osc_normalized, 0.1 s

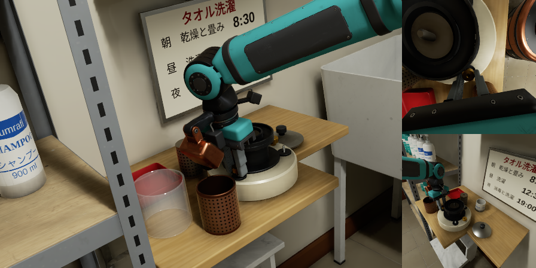R 670 143 75, 1 -13 -99, -100 -8 0, 25. Camera 59 667 518, 74 -54 -40, -64 -75 -16

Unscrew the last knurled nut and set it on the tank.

[-0.005, -0.006, 0.000, 0.001, -0.001, 0.317, 0.71]
